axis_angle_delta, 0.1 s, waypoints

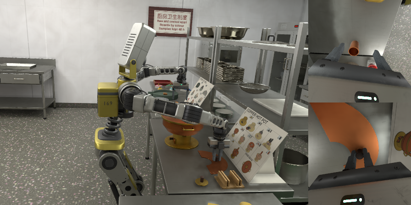R 523 -238 20, 0 0 -100, 100 -9 0, 21. L 461 321 220, 0 0 -100, -97 26 0, 87. Base. Camera -99 -1443 690, 20 94 -27, 98 -19 5

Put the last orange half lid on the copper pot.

right position: 0.0 0.0 0.1; rotation: 0.24 -0.85 -0.47 0.2; gripper: 0.0
left position: 2.8 5.8 -2.0; rotation: 0.00 0.00 -1.00 2.0
base: 0.0 0.0 0.0
